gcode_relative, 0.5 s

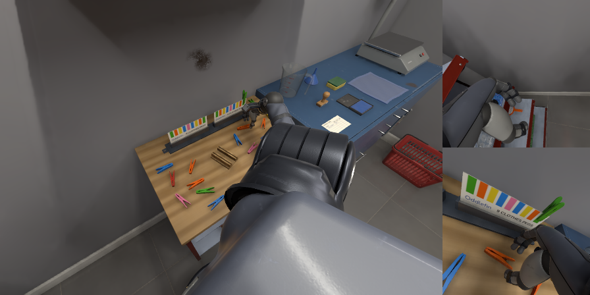R 320 -689 35, 5 6 -100, 77 -64 0, 38, tips 15 20 125, 24 73 125, 6 73 125, -10 40 66, -21 39 59. L 551 350 211, 0 0 -100, -98 -19 0, 36, tips 15 -21 124, 24 -72 125, 6 -73 125, -10 -40 66, -21 -39 60. Base. Head -58 52. Camera 90 -64 664, 33 -53 -79, -85 -53 0

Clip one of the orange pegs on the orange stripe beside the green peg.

T1 G91 G1 X-1.0 Y-0.7 Z-18.7 A0.0 B-0.1 C0.5 S22.4
T1 M100 (thumb) 0.0 9.4 0.1
T1 M100 (index) 0.0 -8.1 0.1
T1 M100 (middle) 0.0 -8.3 0.2
T2 G91 G1 X0.0 Y0.0 Z0.0 A0.0 B0.0 C0.0 S36.2
